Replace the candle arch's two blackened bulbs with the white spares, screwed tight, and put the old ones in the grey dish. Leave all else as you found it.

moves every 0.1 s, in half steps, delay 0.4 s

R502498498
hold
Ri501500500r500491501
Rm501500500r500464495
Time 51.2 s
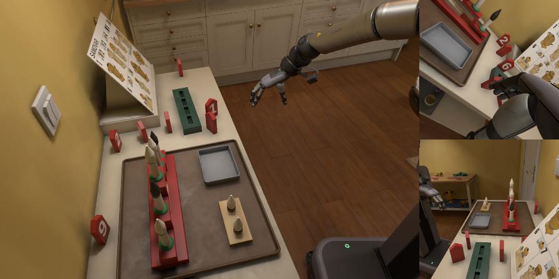C543 R540628427500600500400500503081t513490603i518589604m503590605r489590602e605549379

Ri502500500m502500500r502446473
Rr502456456
Rr502480460
Rr501497478
hold
Rt500501500i500499500m500499500r500500497
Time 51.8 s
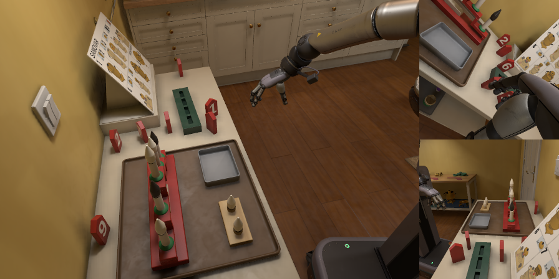C543 R540628427500600500400500503081t513490603i519589604m504590605r489554597e605549379

R500496500t500509501i500488501m500491500
R498492500t500512501i500485501m500488500e506494507
R494480501t500515501i500487500m500488500e511490512
R488466503t500513500i500489500m500488500e513490511
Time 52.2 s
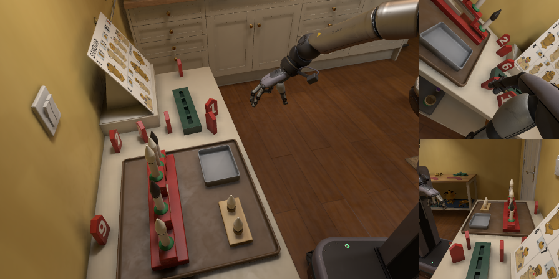C543 R540628427500600500400500503081t513489603i520589604m505590605r492534557e605549379

R482450504t500513500i500488500m500488500e511494504
R477436507t500511500i500495500m500488500e505498497
R475430508t500505500i500495500m500495500
R477430507t500503500i500497500m500495500
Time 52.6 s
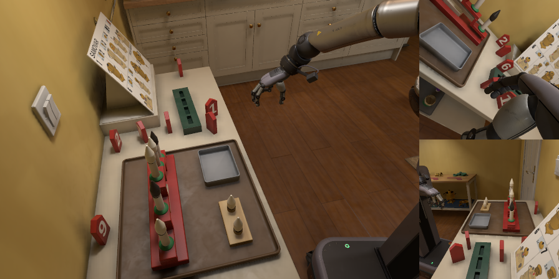C543 R540626427500600500400500503060t513503605i520573605m505577605r491534555e605548379

R481442506t500502500m500498500
R486456503t501514497i500493499m500492498r500500498
R490472502t500505499i500497499m500497499r501500500
Rt500499500i500501500m500500501r500500501
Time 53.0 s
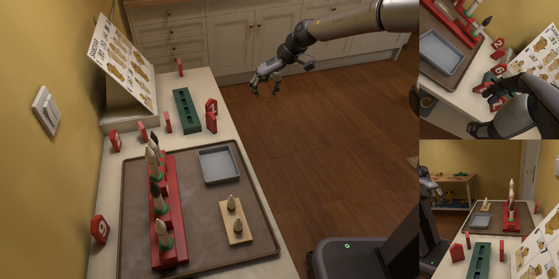C543 R536617429500600500400500503039t513514605i520565605m505565605r491534555e607548380

Rm500503501
hold
hold
hold
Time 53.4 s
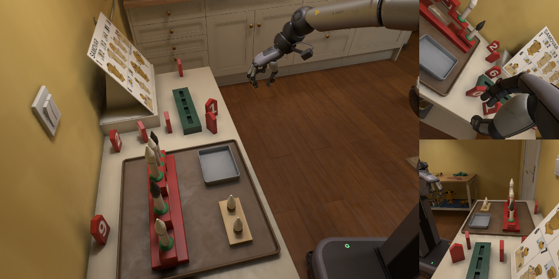C543 R534611430500600500400500503025t513522603i520559605m505560604r492534554e606548379

hold
R502498498
hold
R501496496
hold
hold
R502498498
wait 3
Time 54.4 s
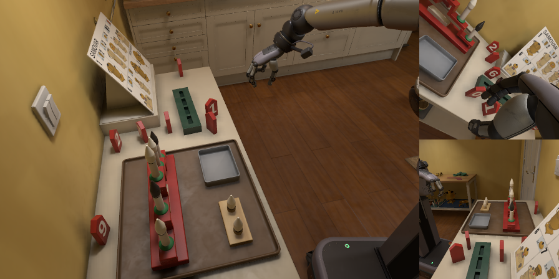C543 R534610429500600500400500503033t513517604i520562605m505563605r491534556e606548379

Re512490516
Re521482528
hold
Re517486521
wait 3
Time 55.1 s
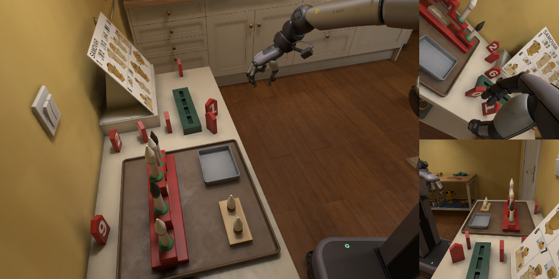C543 R534610429500600500400500503033t513517604i520562605m505563605r491534556e607547380

hold
hold
B505500503
B517500510
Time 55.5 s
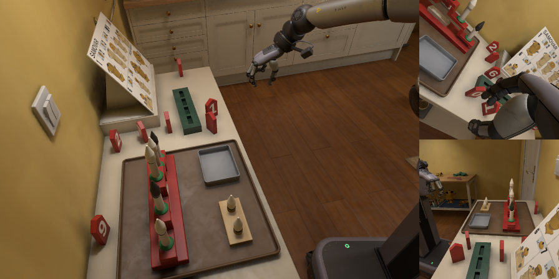C543 R534610429500600500400500503033t513517604i520562605m505563605r491534556e609545383

B531501518
B544502526
B554503532
B562503536
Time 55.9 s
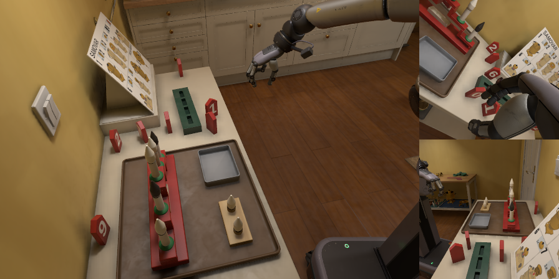C543 R533610429500600500400500503033t513517604i520562605m505563605r491534556e609545383

B565503538
B564503537
B559503535
B552503531
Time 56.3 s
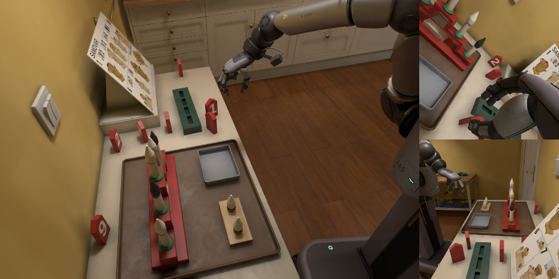C543 R508610418500600500400500495033t513517604i520562605m505563605r491534556e590545379

B541502525
B529501517
B514500509
hold
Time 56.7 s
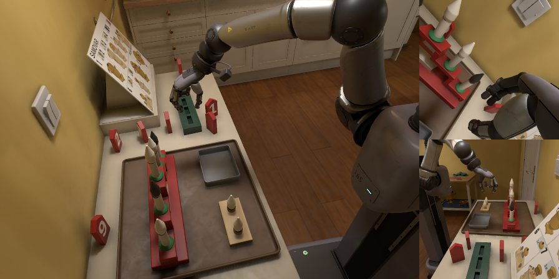C543 R476611402500600500401500484033t513517604i520562605m505563605r491534556e562545371

hold
hold
hold
hold
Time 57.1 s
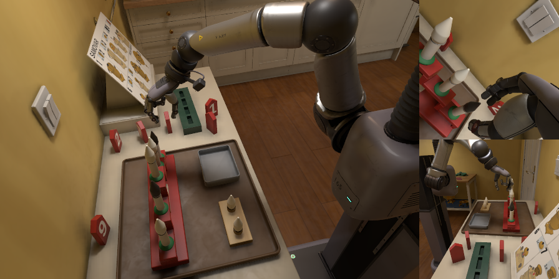C543 R463611393500600500402500480033t513517604i520562605m505563605r491534556e548545366

hold
hold
R498500502500504502500
R492504508500508504500
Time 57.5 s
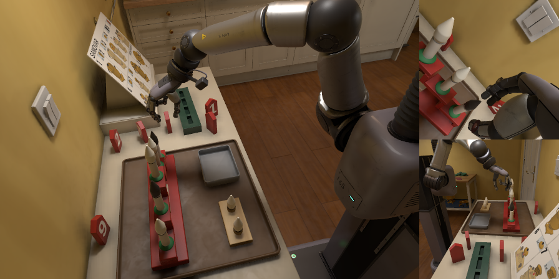C543 R464610394500600500402500480033t513517604i520562605m505563605r491534556e548545366

R484508516498514510500
R476512524498522514500
R472518526494528520500
R470520526492536524500
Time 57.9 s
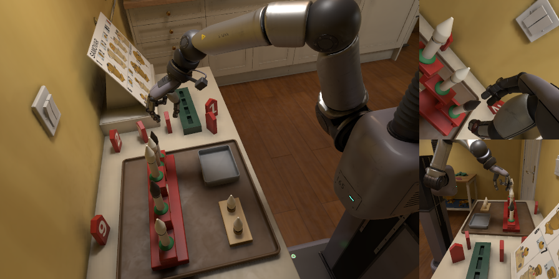C543 R464610394500600500402500481033t513517604i520562605m505563605r491534556e548545366

R470522522488538528500
R472522518486540530500
R478520512486542530500
R484520508484542526500
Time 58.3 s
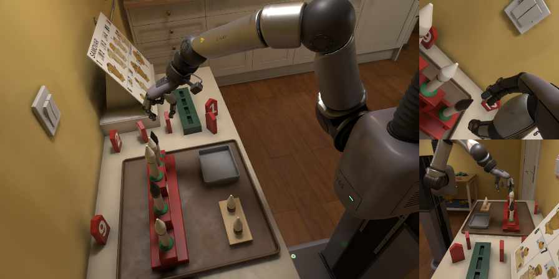C543 R460612397492600498401492492033t513517604i520562605m505563605r491534556e547546367

R490518502482544522500
R492516496480544518500
R494512490480546514500
R496508486482548508500
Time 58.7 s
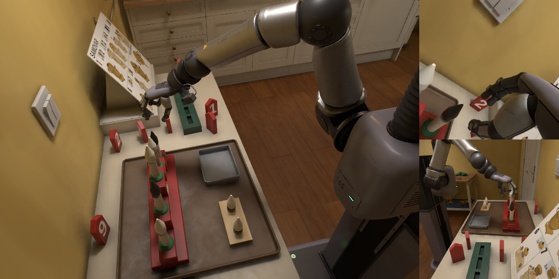C543 R455616400476597494404477514033t513517604i520562605m505563605r491534556e547545372

R496502484482550502500
R498500486484550494500
R498498486486550490500
R498496488488548484500
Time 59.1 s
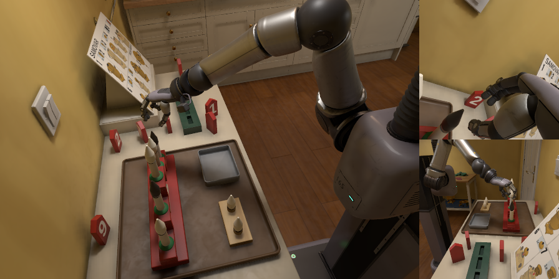C543 R453618400466594492412471538033t513517604i520562605m505563605r491534556e546545369

R498494488488548482500
R500494490490546478500
R500496490492548478500
R500498492492548478500
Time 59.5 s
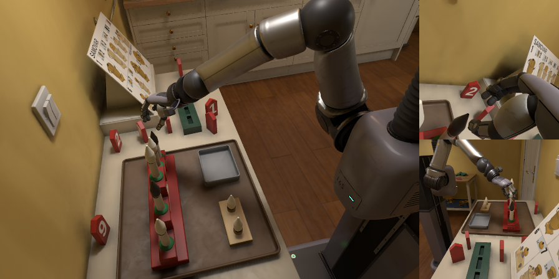C543 R453619398466594493425477562033t513517604i520562605m505563605r491534556e547545368

R498498492494548478500
R498500494494548478500
R496502494496548478500
R496502496496548480500
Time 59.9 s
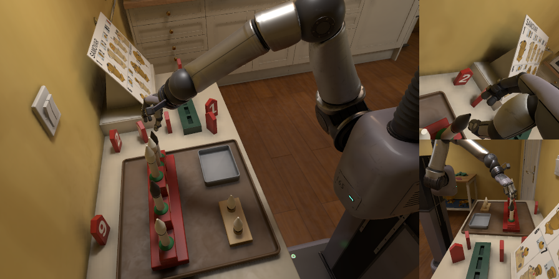C543 R452618397475597495441488580033t513517604i520562605m505563605r491534556e545545375

R496504496498550482500
R496504496498550484500
R496506496498550484500
R494508496498550486500
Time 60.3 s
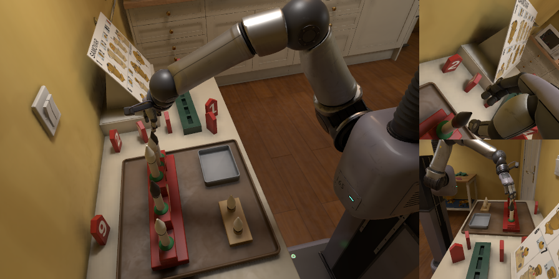C543 R452619396485599498463497593033t513517604i520562605m505563605r491534556e540548375

R494508496500546488500
R496508498500542490500
R498506498500534492500
R500504498500526494500
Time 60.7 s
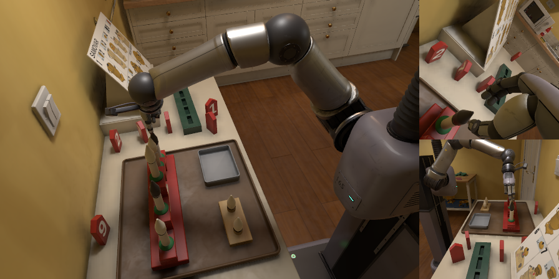C543 R451619396494600499488500599033t513517604i520562605m505563605r491534556e532554373

R500502498
hold
hold
hold
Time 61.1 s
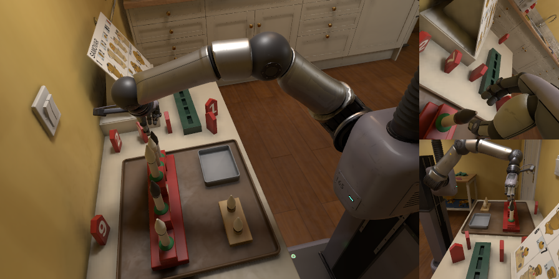C543 R451621396499600500510500599033t513517604i520562605m505563605r491534556e524561372

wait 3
R504506500t500503500i500499500m500499500
R504514500t500508499i500497500m500496499r500500498
R506528500t500503500i500499500m500499500r500500499
R504538498t500498500r501500500e494506502
R504546498r500500501e492508502
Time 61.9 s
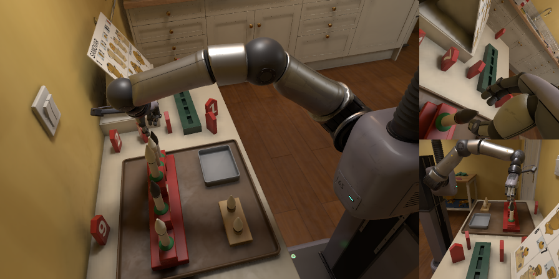C543 R450621396500600500515500599033t513517604i520562605m505563605r491534556e522563372

R502546498e492510502
R504540498e492512500
R502532500e494510500
hold
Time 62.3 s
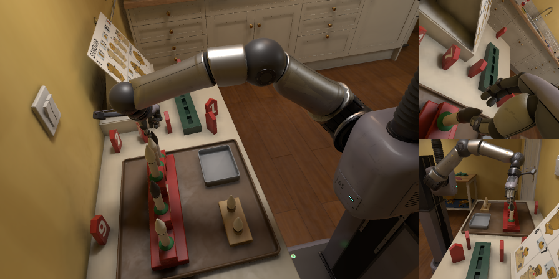C543 R451625396500600500515500599028t513521604i520561605m505561605r492534555e522564372

hold
R502502498
hold
hold
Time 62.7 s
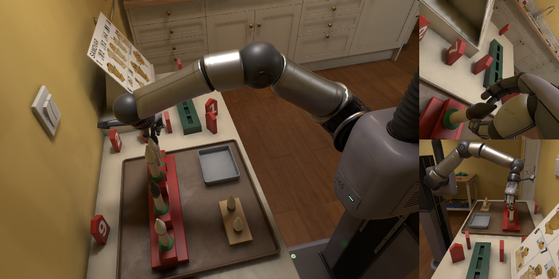C543 R451632396500600500515500599031t513518604i520561605m505561605r492534555e521565372

hold
R504498498t500503500i500496500m500496500
R506498498t500504500i500495500m500495500
Rm500495500
R504498498500498502500t500504500i500495500m500495500
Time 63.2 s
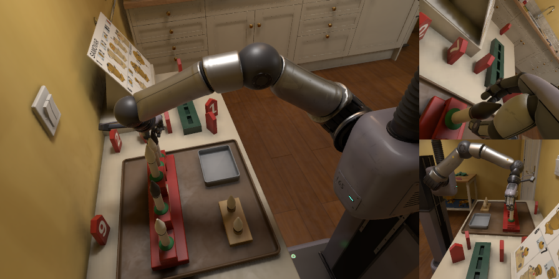C543 R451633396500600500515500599031t513518604i520561605m505561605r492534555e520566372

Ri500495500m500495500
R502498500502496500500t500503500i500495500m500495500
R502498500502496500500t500498500i500500499m500495500
R502500498500494500500t499500500i500499500m500499500
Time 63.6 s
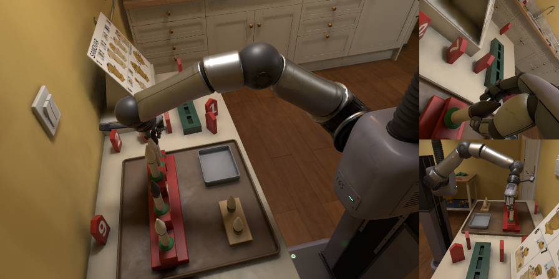C543 R451633396500600500515500599023t513521604i520557605m505556605r492534555e521566372

R502502498500488500500t501512497i499494498m500496498r500500499
R502502496500480500500t502522493i498489497m500492496r500500497
R502502498500470500500t502518494
R502500498500460500500t502520493i498489496m499491495
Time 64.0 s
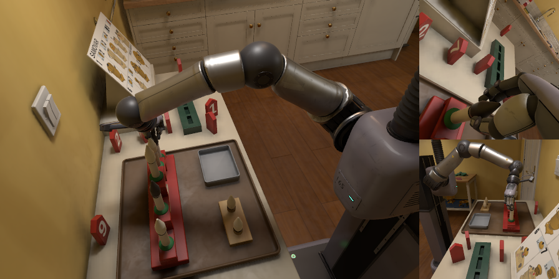C543 R451633396500600501513500599019t513521604i520554605m505552606r492534555e521565372

R502500498500450500500t501520493i499488496m499490495r500500498
R502500498500442500500t500521493r500500498
R502500498500432500500t500522492i499487496r500500498
R500500498500422500500t499525490i498485495m500490495r500500498e538458532
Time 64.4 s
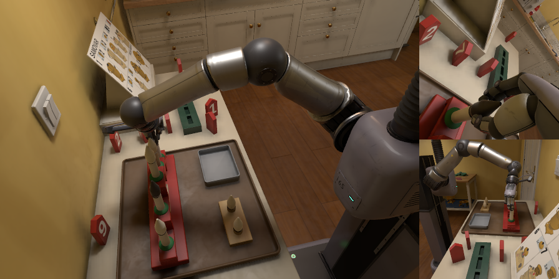C543 R451633396500600500502500600015t513524604i519553605m505551605r492534553e522563371

R500500498500408500500t498527488i497484493m500489494r500500498
R502500498500396500500r500501498
R502500498500378500500t497526489r500501498
R504500498500364500500i498483494e543474638
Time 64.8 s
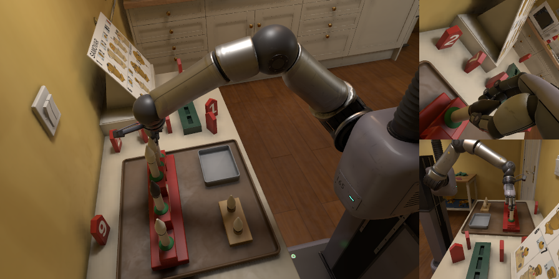C543 R452633396500600500472500596015t516525604i520553605m504550604r492534551e527558373

R504500500500356500500
R504500500500356500500t499526489m500487494r500501499
R504500498500356500500
R502500498500358500500
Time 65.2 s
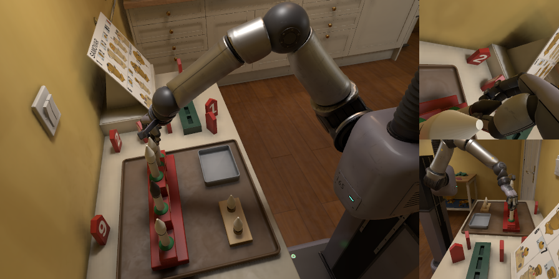C543 R451633396500600500425500567014t514525604i520553605m504551604r492535548e533552381

R502500502500358500500
R502500504498360502500t506525490i496485494m500485493
R502500508498358500500
R500500508498354500500t509526489i497487494
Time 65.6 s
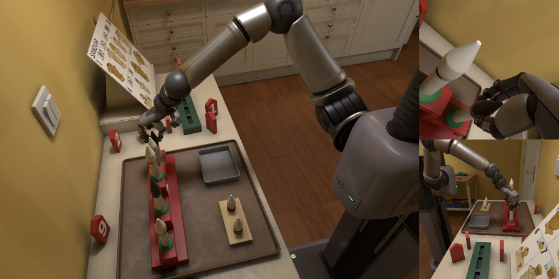C543 R451633396501600500400501497013t509526603i521552605m504552605r491536547e539554411

R500500506498352500500
R500500502496358500500
R502500498494372498500i496483493m502488494
R502500496494396498500
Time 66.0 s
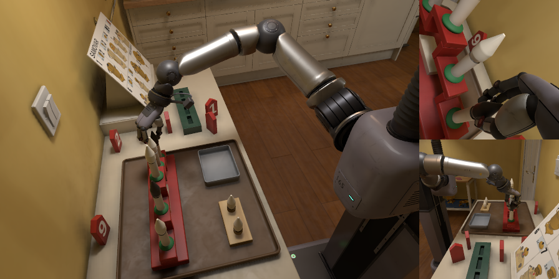C543 R451633396500600502428502430013t509525604i520551605m503551605r491536547e537577434

R504500496496424498500t502524490i496481493
hold
hold
hold
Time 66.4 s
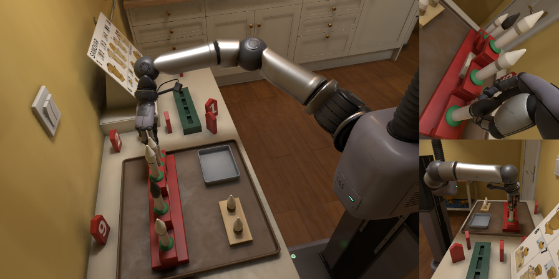C543 R450633396499600502492502400013t513526603i521554605m503550605r491536547e525586427

hold
hold
Rt502521492i496486494m500490495
R506500500500504498500t501508498i498495499m500496499
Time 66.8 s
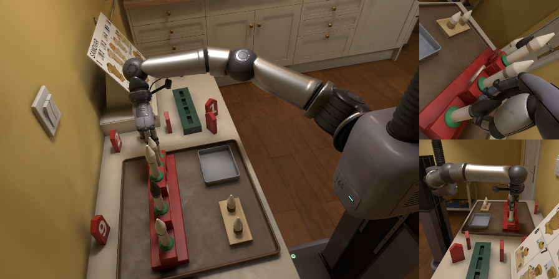C543 R450633396499600500517500402013t512526604i522553605m504550605r491536547e517589418

R506500500500512498500t500499500i500501500m500501500
R504500500500524500500t500498500i500502500m500502500
R504500502500544500500t501497500i500503500m500503500
R504498502500566500500t501497500i500504500m500504500
R504496502500594500500t501494500i500507500m501508500r500499503e573478579
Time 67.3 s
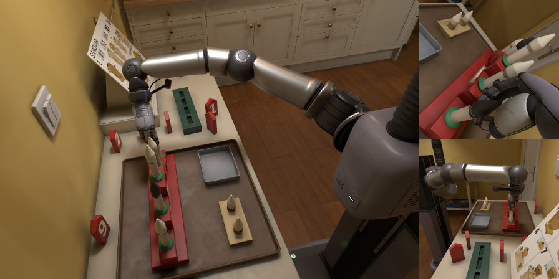C543 R451633396499600500518500402014t511525604i522553605m504550605r491536547e517589418

R504496500500618500500t501496501i499505500m501508500r500498505
R506494498500634500500i498503500r500498506
R506494494498642502500t500499500i498500500m501502500r500499505
R504494490496644504500m500499500e566418507
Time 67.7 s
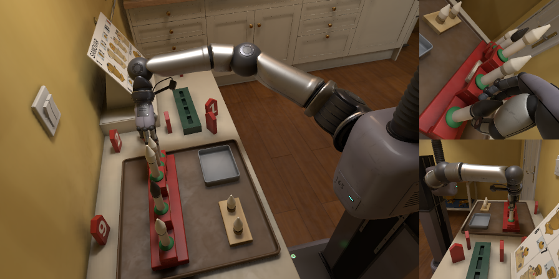C543 R451633396499600500499500400021t512522604i522556605m504555605r491536547e522587424

R504496488496642504500r500500502e546384454
R502496492496642504500m500499500e525354394
R502496496496642504500r500500501
R502494502498644504500
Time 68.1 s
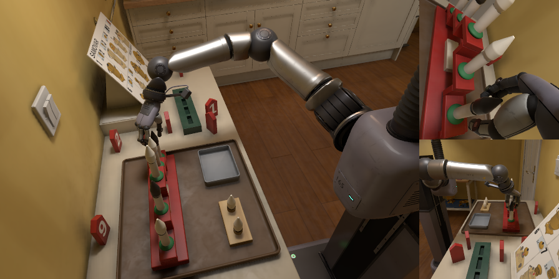C543 R451633397501600503439503421031t513518605i520561605m505562605r492534553e534581434

R502494502498646504500
R500494502500648504500e470454290
R498494498502650504500
R496496498502650504500
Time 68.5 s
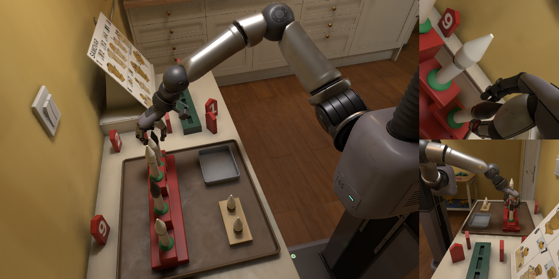C543 R451633395501600501401502483030t512518604i520561605m505561605r492534555e539562423

R498498496502648504500e441550389
R500498494502638502500
R502500494500626502500
R502500494500604500500
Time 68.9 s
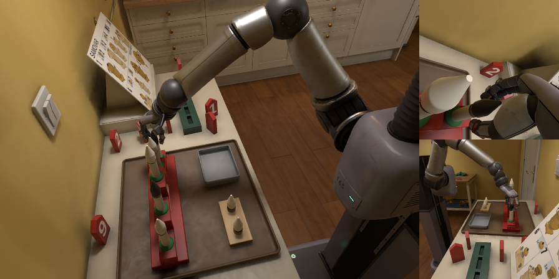C543 R452633396501600500418501557030t512518604i520561605m505561605r492534555e535550391

R504500496500580500500
R504498496500552500500
hold
hold
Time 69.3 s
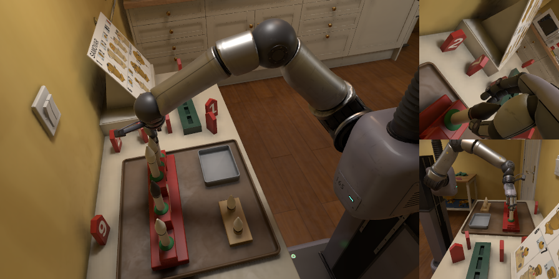C543 R451633396500600500478500598030t512518604i520561605m505561605r492534555e526558376

hold
hold
hold
hold
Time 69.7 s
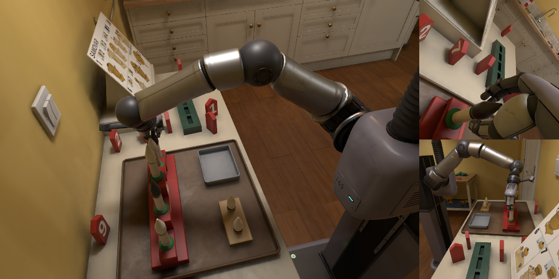C543 R451633396500600500514500599030t512518604i520561605m505561605r492534555e521565373

hold
R502498500
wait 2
R504498500t500504500i500495500m500495500
R506498500502498500500
Ri500495500m500495500
R504496500500496500500t500504500i500495500m500495500
R504498498500490500500i500495500m500495500
R504500498500482500500t500499500i500495500m500495500
